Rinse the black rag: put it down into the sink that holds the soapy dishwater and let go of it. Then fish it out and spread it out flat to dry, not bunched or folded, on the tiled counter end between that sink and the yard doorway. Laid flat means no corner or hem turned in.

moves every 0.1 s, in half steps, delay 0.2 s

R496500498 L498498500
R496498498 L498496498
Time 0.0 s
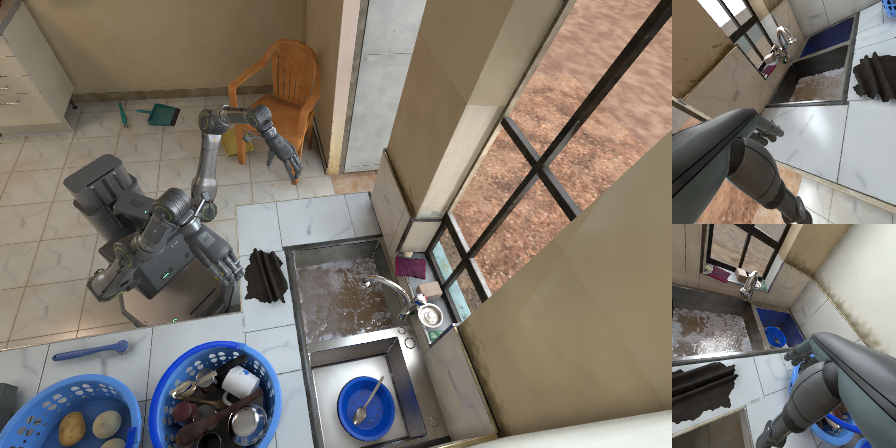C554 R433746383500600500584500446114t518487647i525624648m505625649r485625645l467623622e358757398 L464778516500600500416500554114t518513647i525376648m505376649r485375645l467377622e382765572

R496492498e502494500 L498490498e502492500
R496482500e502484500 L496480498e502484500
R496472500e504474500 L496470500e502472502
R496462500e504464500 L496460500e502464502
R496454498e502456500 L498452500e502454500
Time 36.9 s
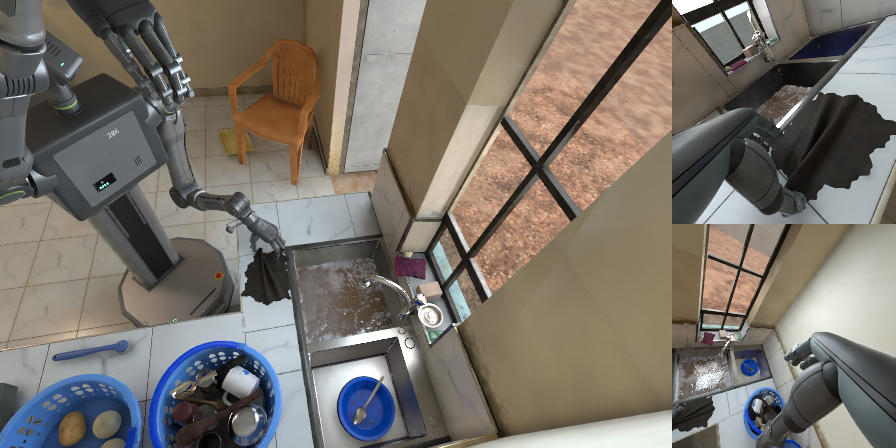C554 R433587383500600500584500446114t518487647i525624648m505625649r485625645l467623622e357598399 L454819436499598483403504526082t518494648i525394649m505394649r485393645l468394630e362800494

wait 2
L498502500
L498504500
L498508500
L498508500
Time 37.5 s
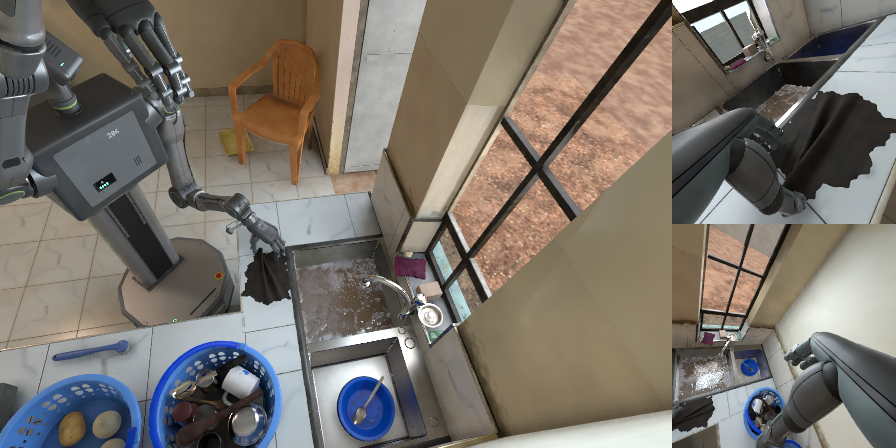C554 R433587383500600500584500446114t518487647i525624648m505625649r485625645l467623622e357598399 L454820436499598483403504526082t518494648i525394649m505394649r485393645l468394630e361800494

L498510502
L498510502
hold
hold
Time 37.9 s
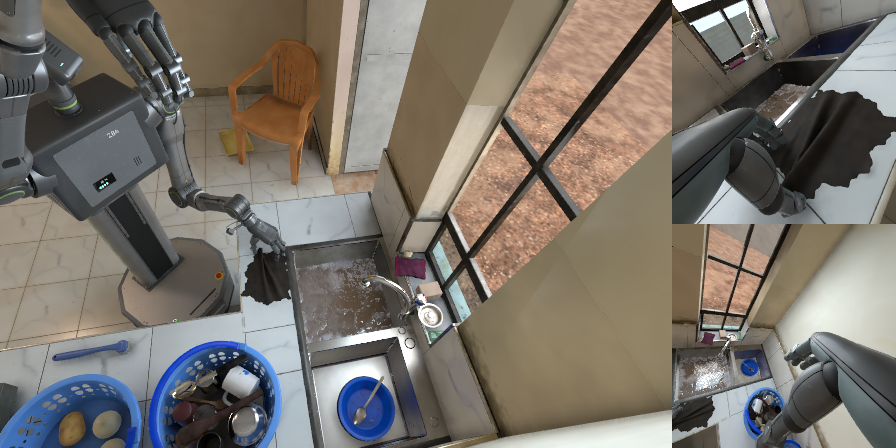C554 R433587383500600500584500446114t518487647i525624648m505625649r485625645l467623622e357598399 L454821436499598482403504526082t518494648i525394649m505394649r485393645l468394630e361800495

hold
Lt499497500i500503500m500503500r500504500l499502500
L496508500t499493500i500506500m500507500r500507500l499505500
L496506500t499490500i500509500m500510500r500510500l499508500
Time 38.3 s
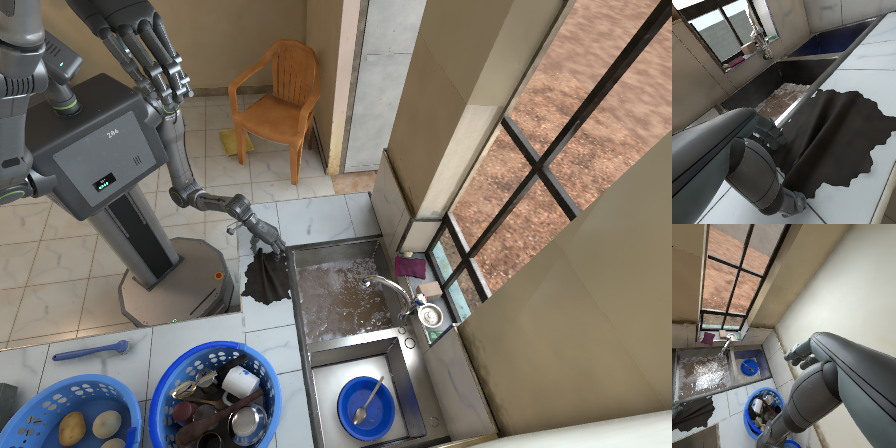C554 R433587383500600500584500446114t518487647i525624648m505625649r485625645l467623622e357598399 L454821436499598483403503526082t518494648i525394649m505394649r485393645l468394630e362800495

Lt500488500i500510500m500512500r500510500l499505498
Lt500488500i500511500m500512500r500511500
Lt500488500i500511500m500511500r500510500l500503499
Lt500488500i500505500m500505500r500505500l500504500
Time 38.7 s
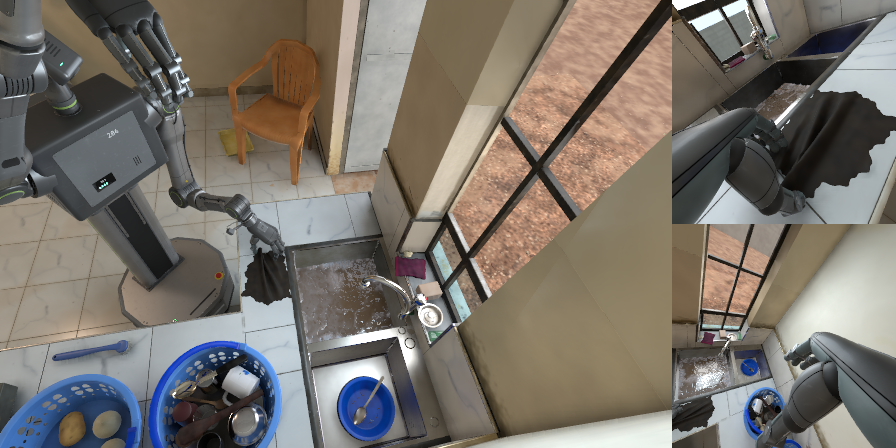C554 R433587383500600500584500446114t518487647i525624648m505625649r485625645l467623622e357598399 L454821436499598483403503526070t518491648i525404649m505403649r485404645l468404631e362800495

Lt500488500i500504500m500504500r500504500l500506500
L498504502t500488500l500505500
Lt500492499i500505499r500504500l500506500
L500506500t501478496i500514497m500507498r500507500l500507500
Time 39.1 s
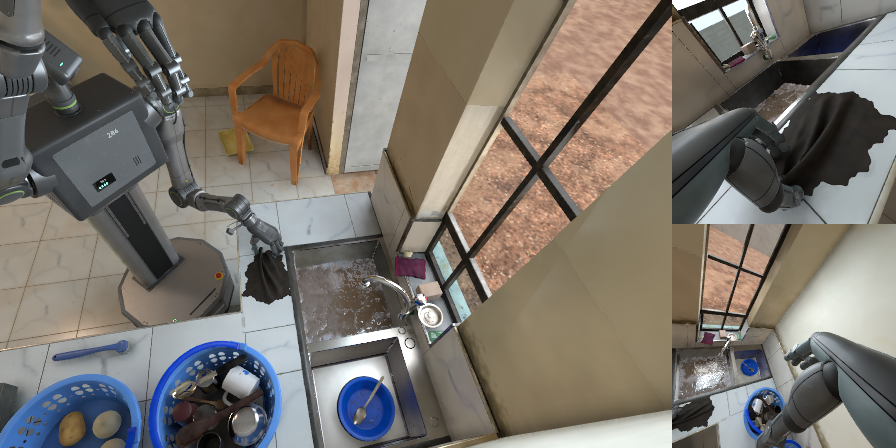C554 R433587383500600500584500446114t518487647i525624648m505625649r485625645l467623622e357598399 L454821436499598483403503526054t518485648i525413649m505412649r485413645l467409630e362800495

Lt502466491i500520495m500511497r500508500l500508500
Lt502467490i499519495m500512497r500507500l500506500
Lt502478492i499514496m500511498r500508500l500507500
L494506502t501488496i499510498m500509499r500509500l500508500
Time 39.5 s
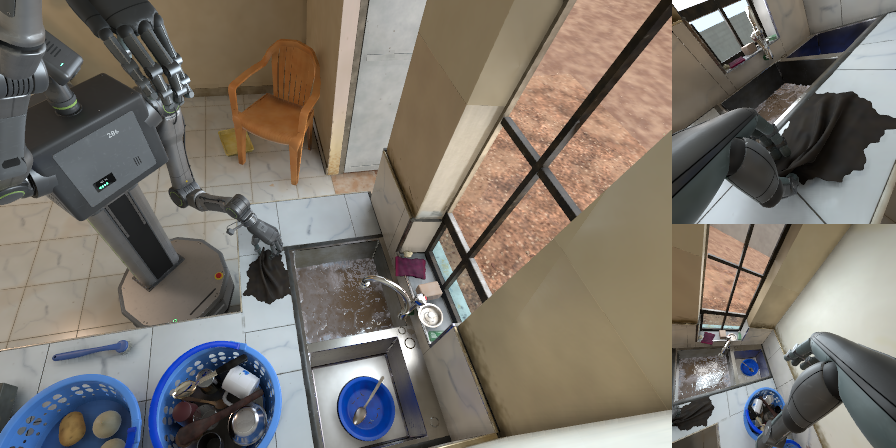C554 R433587383500600500584500446114t518487647i525624648m505625649r485625645l467623622e357598399 L454821436499598483403504526021t519462645i525427647m505420647r485419645l467417630e361800495

Lt501488496i500512497m500507500r500509500l500507500
Lt502486495i500514496m500506500r500511499l500506500
Lt502484494i500516495m500506499r500512499l500506500
Lt502483493i499517494m500507499r501513498l500506500
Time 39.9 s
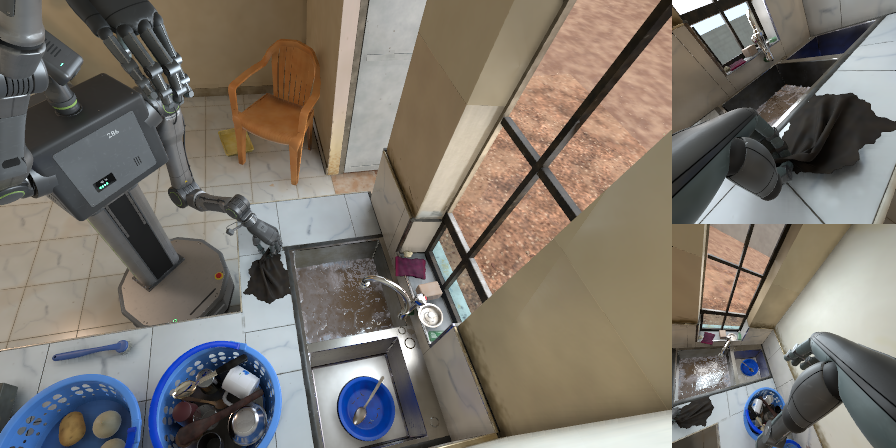C554 R433587383500600500584500446114t518487647i525624648m505625649r485625645l467623622e357598399 L454821436501598483404505526000t520450642i524433647m505432646r485423646l467426630e361800494

Lt502482493i499518494m500506499r501513498l500505500
L492512504t502480492i499519493m501507499r501513497l500504500
Lt502479491i499520493m501507498r500513497l500504500
Lt501478490i497521492m501507498r500514497l500504500
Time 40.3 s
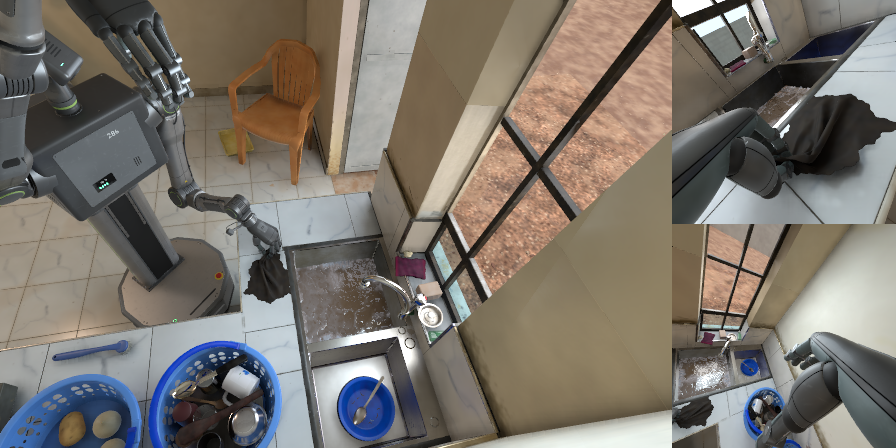C554 R433587383500600500584500446114t518487647i525624648m505625649r485625645l467623622e357598399 L455821435501598483404506527000t520450643i525434648m505436647r485427647l467434630e361800494

Lt501477490i496522492m500508497r501514497l500504500
Lt502476489i497523491r501515497
Lt503475489m500508497l500502500
Lt502473488i497524490m501509496
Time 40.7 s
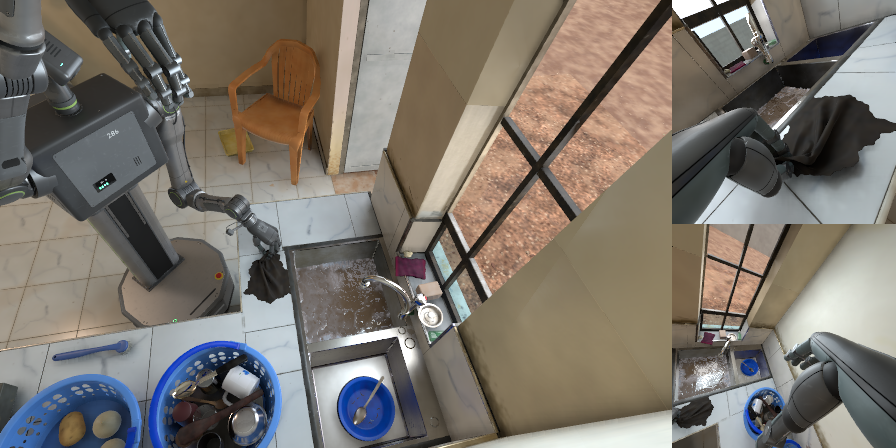C554 R433587383500600500584500446114t518487647i525624648m505625649r485625645l467623622e357598399 L455820435502598483404506527000t519450644i524435650m505438648r484428648l467438630e361800494

Li500525490
Lm501509496
Lt502472487i497526490m500510496
Lt503471486
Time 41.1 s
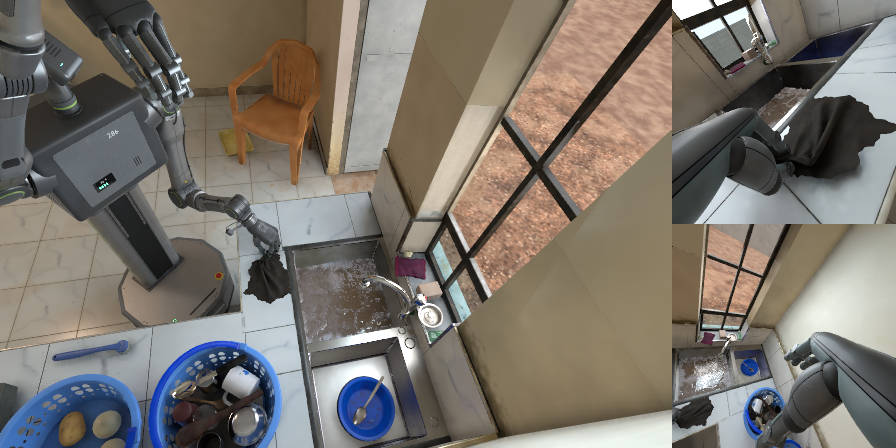C554 R433587383500600500584500446114t518487647i525624648m505625649r485625645l467623622e357598399 L455820435502598483404507527000t520451645i526435651m505439648r483429649l467440630e361800494

Li500527489m501510495
Lt503468485m501510495
hold
hold
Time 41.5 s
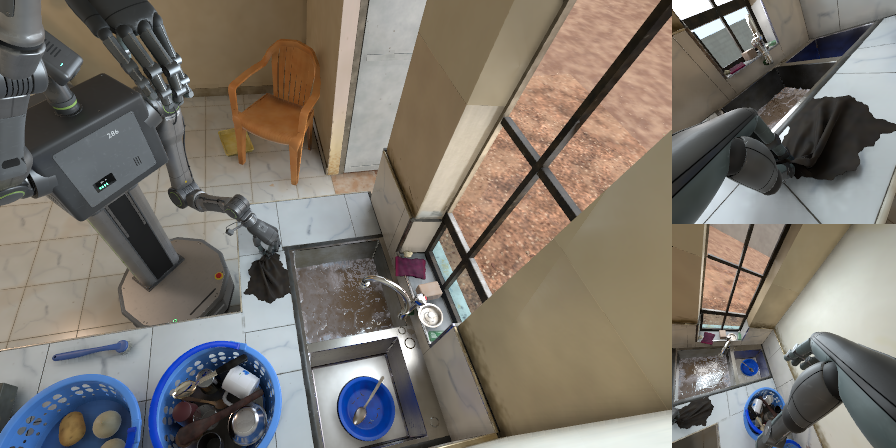C554 R433587383500600500584500446114t518487647i525624648m505625649r485625645l467623622e357598399 L455820435502598482404507527000t520452646i524436650m505441649r483429649l467440630e361800494

Li498527488
hold
hold
Lt502468485
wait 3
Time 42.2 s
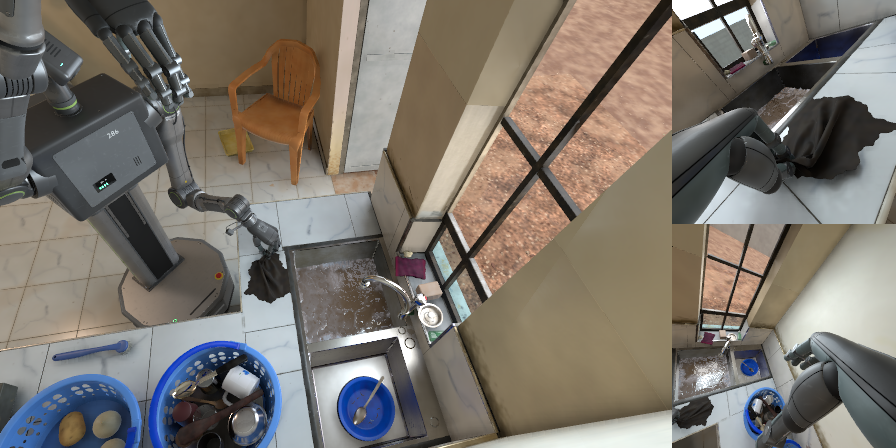C554 R433587383500600500584500446114t518487647i525624648m505625649r485625645l467623622e357598399 L455820435502598482404507527000t520451646i526435651m504443648r483429649l467440630e361800494

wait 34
L492498510
L496480510500496508500
L504450506498496506500
L512428502498496504500t501475489i497524490m502507497
L516420498500496504500t500482493i498520492m502505498
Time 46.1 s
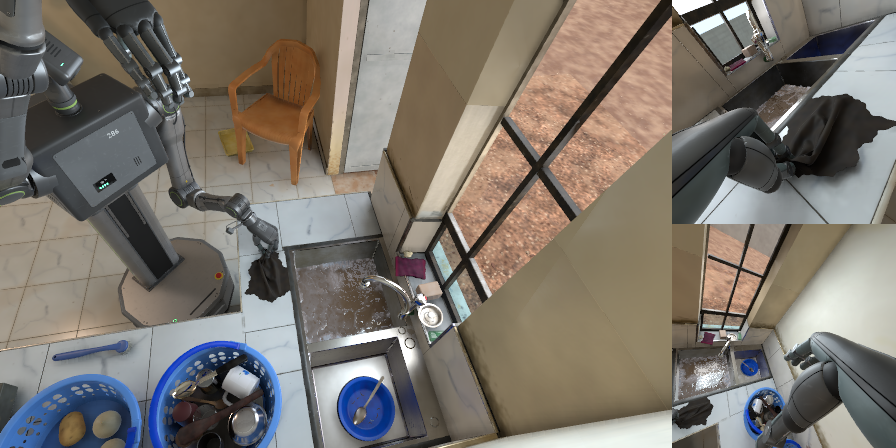C554 R433587383500600500584500446114t518487647i525624648m505625649r485625645l467623622e357598399 L454819436500599483404504526000t520451646i526435651m504443648r485442645l467440630e361800495

L522416496t499483494i497519493m501504498
R494500500 L534412492502498502500t499479492i495520492m500506497
L546408486502498502500t500476490i496522491m500507496
L562402482504496502500t502472487i498525489m501508495
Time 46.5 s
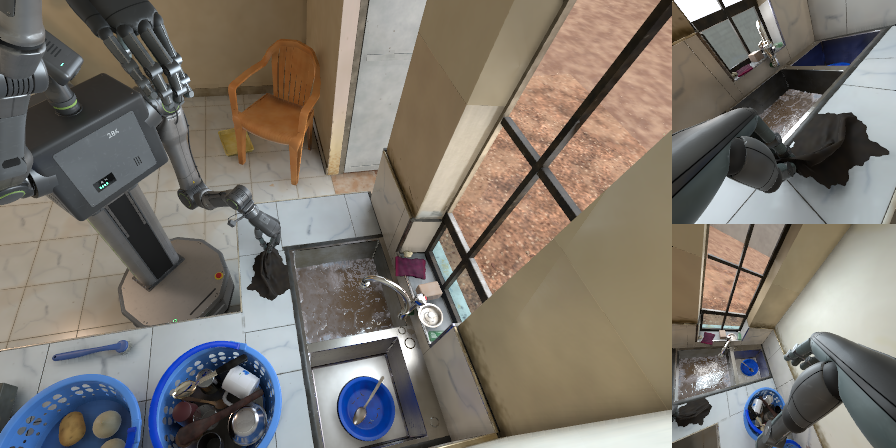C554 R433587383500600500584500446114t518487647i525624648m505625649r485625645l467623622e357598399 L457806436498598482403503524000t521452647i526436651m505443649r485443645l467440630e371799493

L574400476506496500500t502475489i501523491m502507496
L584400470506496500500t502472487i502525490
L588404464506496498500t498479491i497521492m501504498
L590412458508496498500t497486495i492514495m500502499
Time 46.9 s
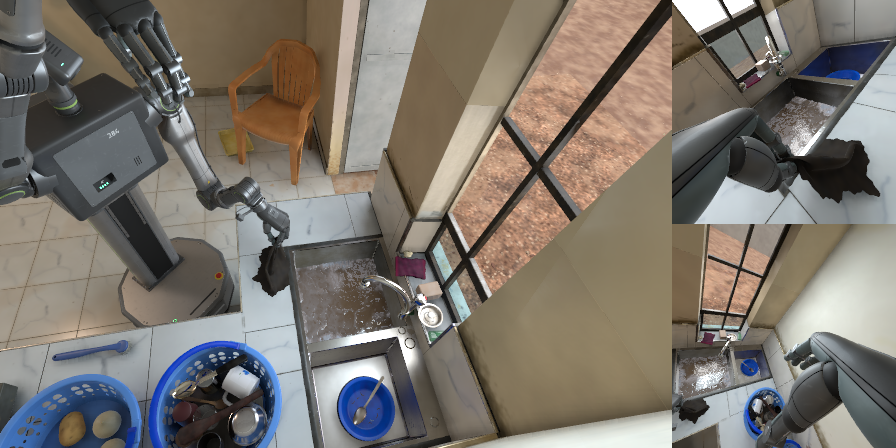C554 R433587383500600500584500446114t518487647i525624648m505625649r485625645l467623622e357598399 L468790433498599484403501522000t523452647i531437651m505445648r485443645l467440630e392795490

L592422448508494498500i495515494
L594438434508494498500
R492502498 L596454422506494498500t499482493i497518493m500504498
L592474412506496498500t499479491i496521492
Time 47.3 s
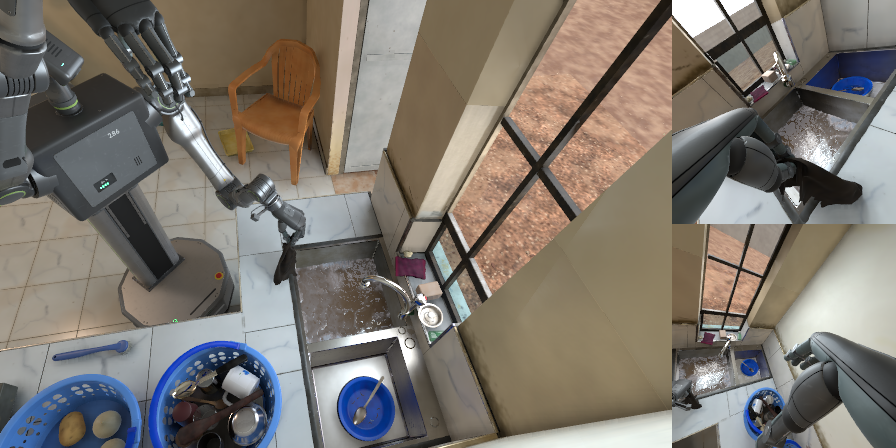C554 R433587383500600500584500446114t518487647i525624648m505625649r485625645l467623622e357598399 L484776426498599489402501520000t521452647i527436651m505444648r485443645l467440630e415783484

L590490404506496498500t500475489i496523491m500506497
L588502400506496498500t501472487i498525489m501507496
L584508398506494496500t501468485i499527489m501507496
L580510402506496496500t501467484i497527488
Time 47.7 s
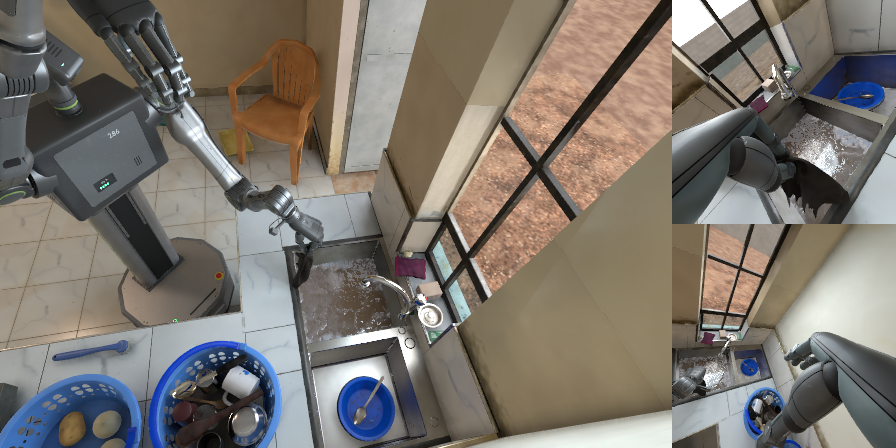C554 R433587383500600500584500446114t518487647i525624648m505625649r485625645l467623622e357598399 L500772411498600493401499517000t522452647i525436651m505445648r485443645l467440630e429770473

L574510406504496496500i498528488
L570508412504496496500
L564508420504496496500
L554506430
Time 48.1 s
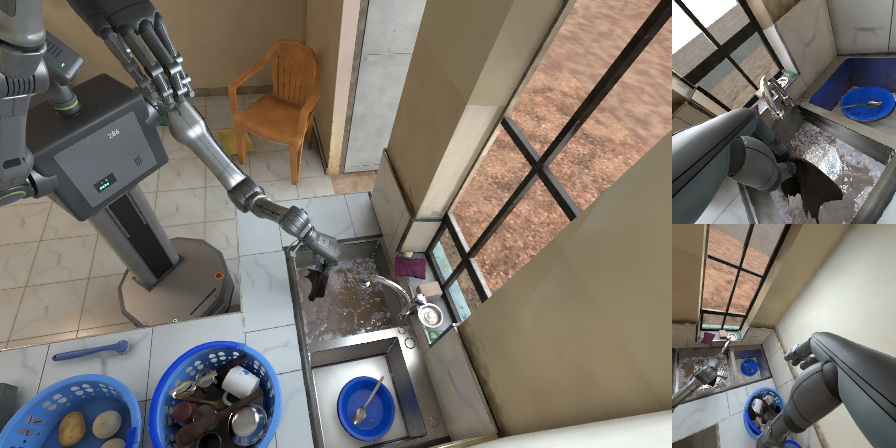C554 R433587383500600500584500446114t518487647i525624648m505625649r485625645l467623622e357598399 L515774395498600497401498514000t522451647i526435651m505445648r485443645l467440630e436756462

L542506446502498496500
L528504462
L514502478
hold
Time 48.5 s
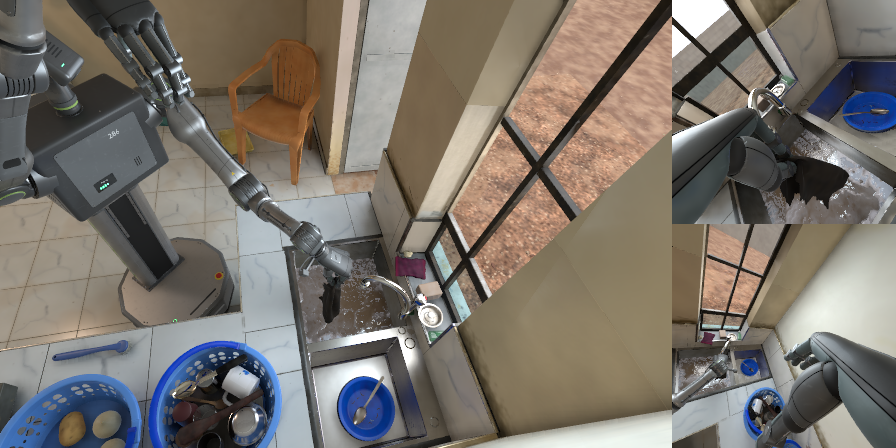C554 R433587383500600500584500446114t518487647i525624648m505625649r485625645l467623622e357598399 L524775384498600500401499513000t522451647i526435651m505445648r485443645l467440630e441740452

L498500498t500469485i497527489
Lt499476489i497523491m500505497
Lt498483493i498518493m500503498
Lt497485495i497516494
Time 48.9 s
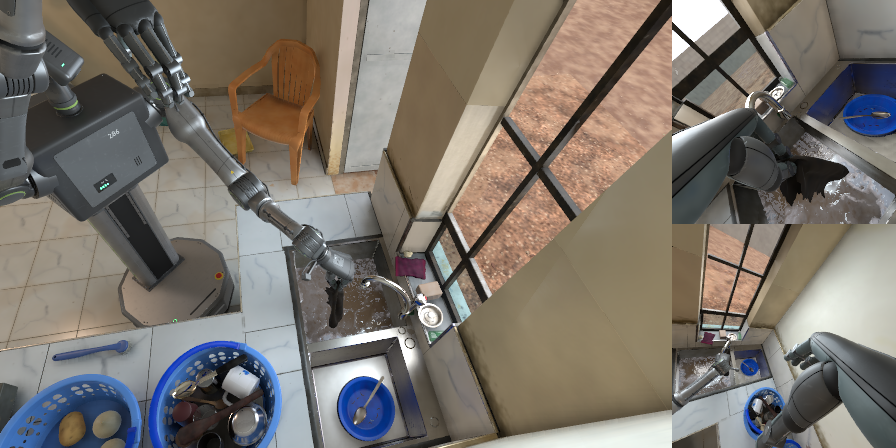C554 R433587383500600500584500446114t518487647i525624648m505625649r485625645l467623622e357598399 L526776382500600499401500512000t522452647i526436651m505445648r485443645l467440630e442736449

hold
hold
hold
hold
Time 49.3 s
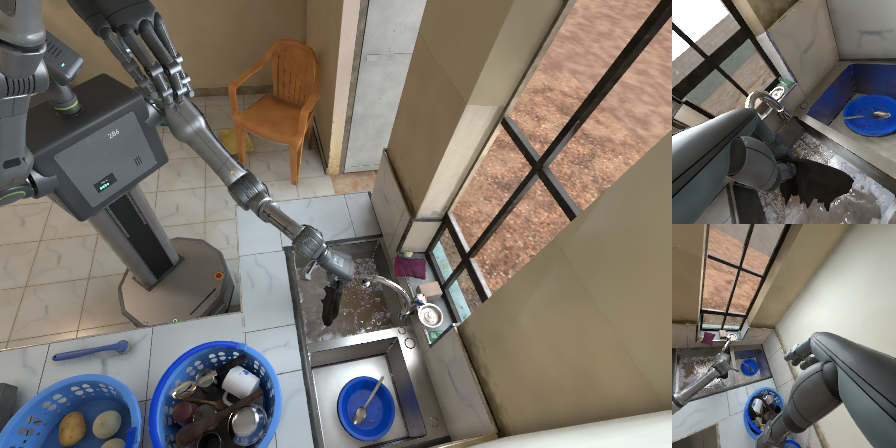C554 R433587383500600500584500446114t518487647i525624648m505625649r485625645l467623622e357598399 L526776382500600499401500513000t521452648i527437650m505445648r485443645l467440630e442736449

hold
hold
hold
hold
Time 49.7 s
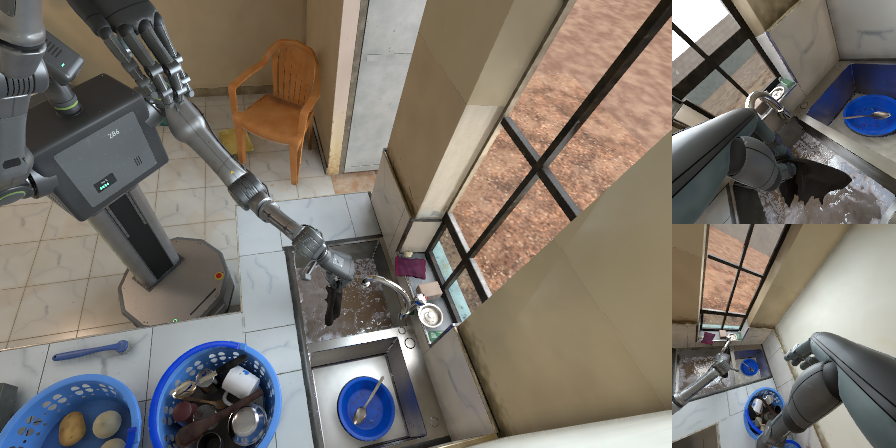C554 R433587383500600500584500446114t518487647i525624648m505625649r485625645l467623622e357598399 L526776382500600499401500513000t521452648i528437650m505445648r485443645l467440630e442736449

hold
hold
hold
hold
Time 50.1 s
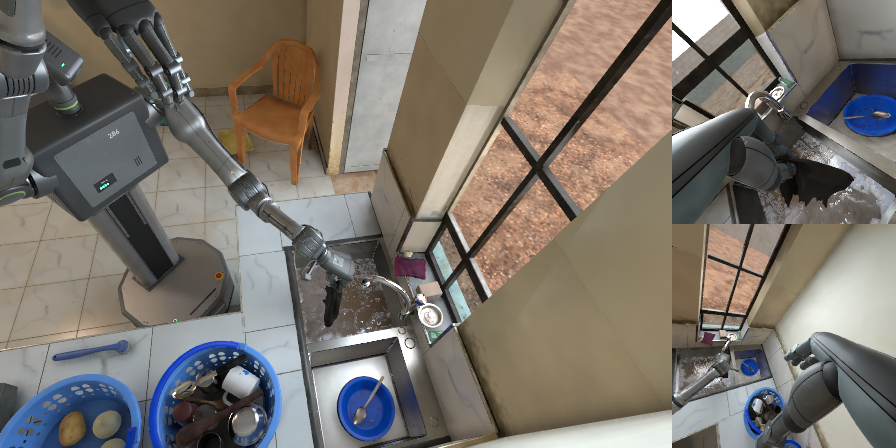C554 R433587383500600500584500446114t518487647i525624648m505625649r485625645l467623622e357598399 L526776382500600499401500513000t521452648i528437650m505445648r485443645l467440630e442736449

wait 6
R494510500e506512494 L496504502e504494494
R494524500e506526494 L496518502e504508494
R494542500e508544494 L496538502e504526496
R492558500e512558492 L498554502e502540496
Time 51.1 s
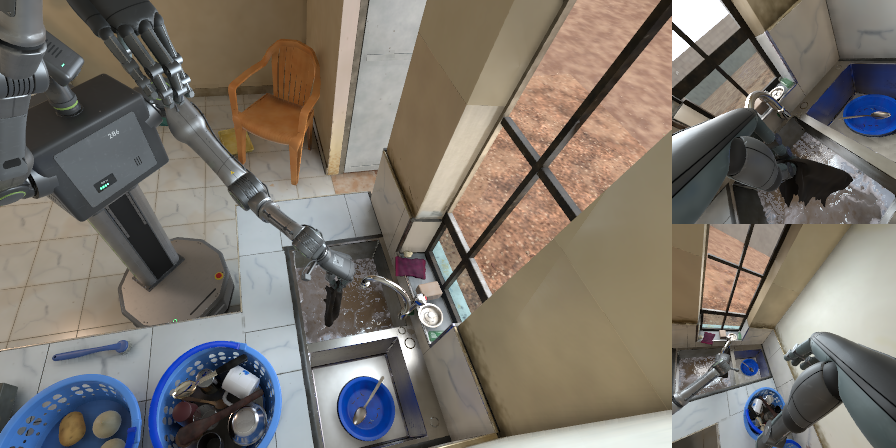C554 R433587383500600500584500446114t518487647i525624648m505625649r485625645l467623622e357598399 L526776382500600499401500513000t521452648i528437650m505445648r485443645l467440630e442736449

R492570500e514568490 L498564500500500500500e502546496
R492572500e512568492 L496564500e502548496
R492568502e508564494 L496558500e502548496
R490564502e506562496 L496554502e502550496
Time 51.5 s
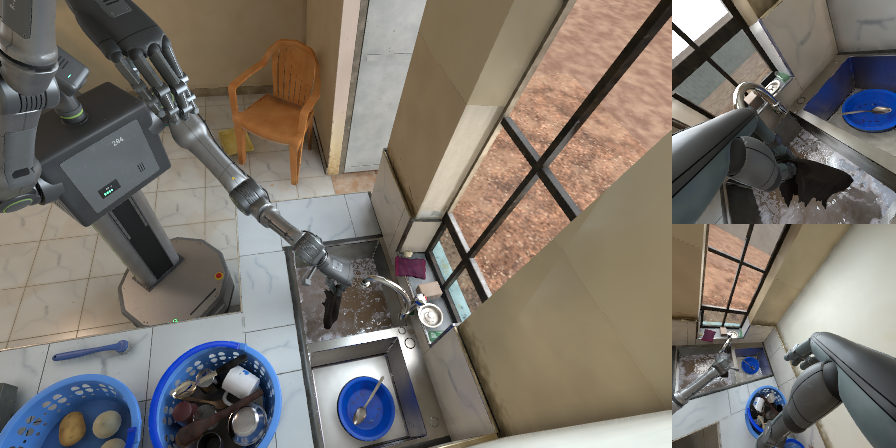C554 R433596383499600500584501446114t518487647i525624648m505625649r485625645l467623622e358606398 L526786382499600500401500512000t521452648i528437650m505445648r485443645l467440630e442744449

R490562502e504562496 L496554502e502548496
R490558502e500558498 L496550502e504548496
R492546500e496550502 L496540502e504540496
R492528500e496532500 Le504522496
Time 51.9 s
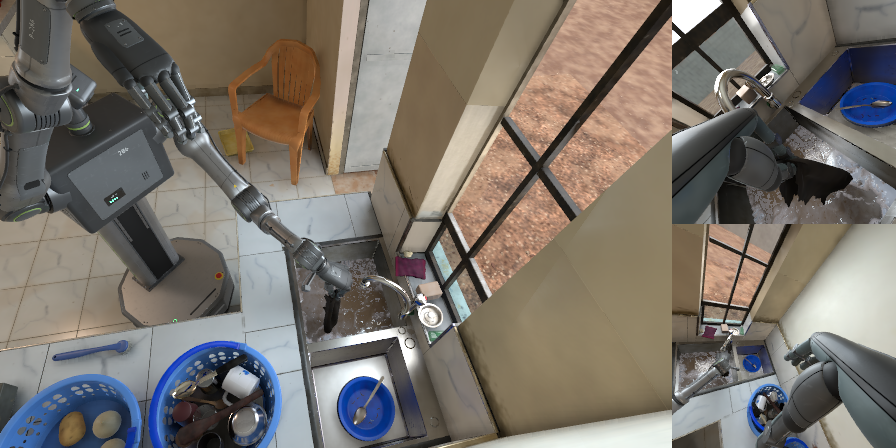C554 R433606383499600500584501446114t518487647i525624648m505625649r485625645l467623622e358616398 L526796382500600500401500512000t521452648i528437650m505445648r485443645l467440630e441754449

Re500516498
hold
hold
hold
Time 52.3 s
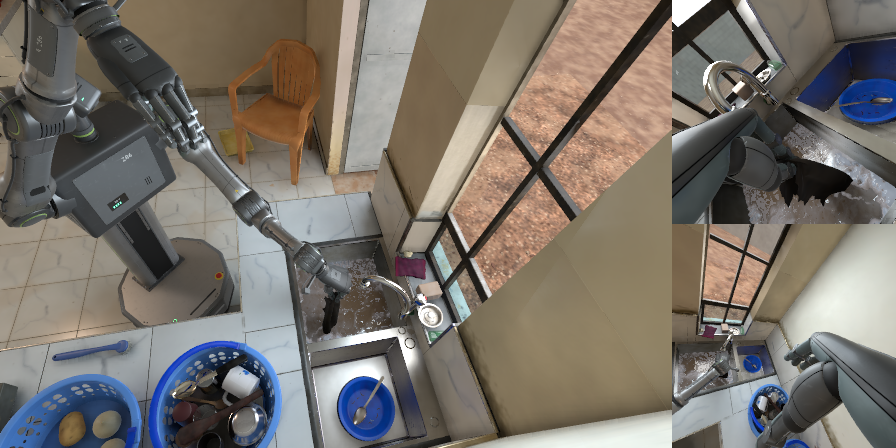C554 R433611383500600500584500446114t518487647i525624648m505625649r485625645l467623622e357622399 L526800382500600499401500512000t521452648i528437650m505445648r485443645l467440630e442760449

hold
hold
hold
hold
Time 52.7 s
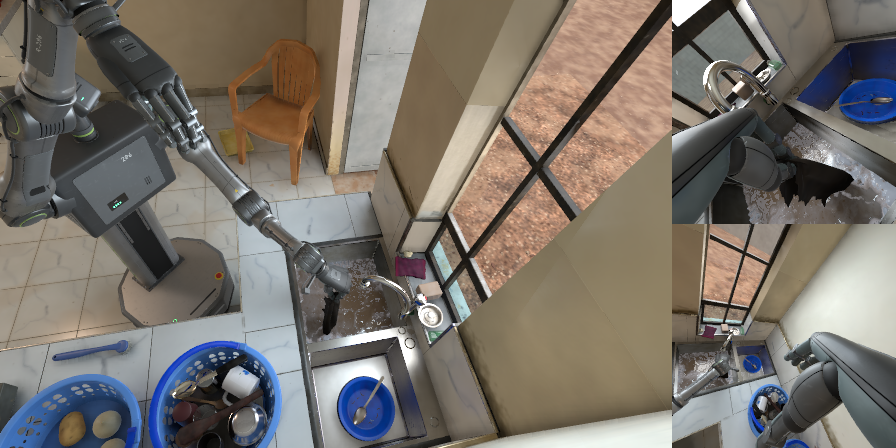C554 R433611383500600500584500446114t518487647i525624648m505625649r485625645l467623622e357622399 L526800382500600499401500512000t521452648i528437650m505445648r485443645l467440630e442760449

hold
hold
hold
hold
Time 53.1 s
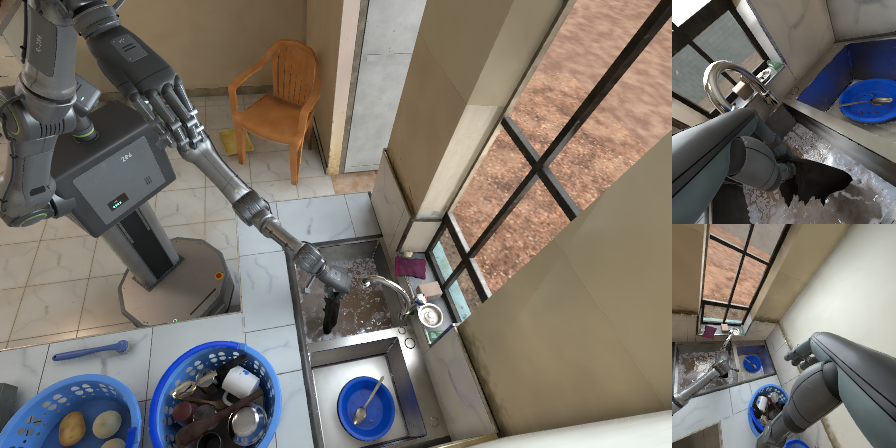C554 R433611383500600500584500446114t518487647i525624648m505625649r485625645l467623622e357622399 L526800382500600499401500512000t521452648i528437650m505445648r485443645l467440630e442760449

hold
hold
hold
L496516500
L496538500500500498500
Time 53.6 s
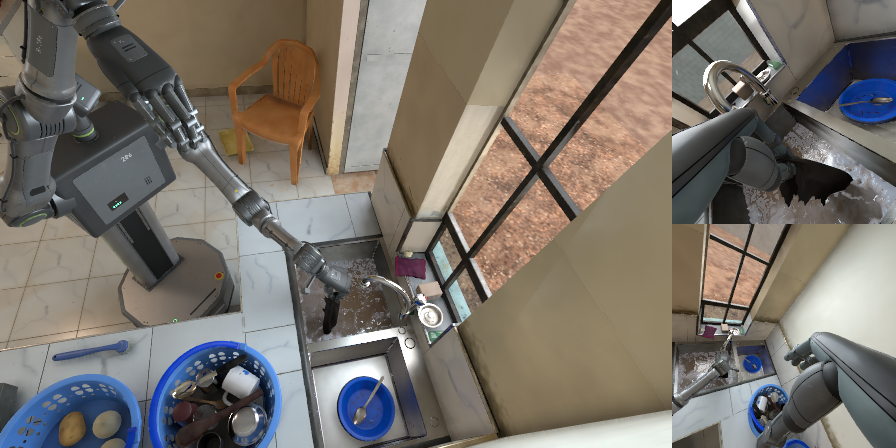C554 R433611383500600500584500446114t518487647i525624648m505625649r485625645l467623622e357622399 L526800382500600499401500512000t521452648i528437650m505445648r485443645l467440630e442760449

L498568506
L498586512500502496500
L500594522
L500592532t499481492i496517493m501504498
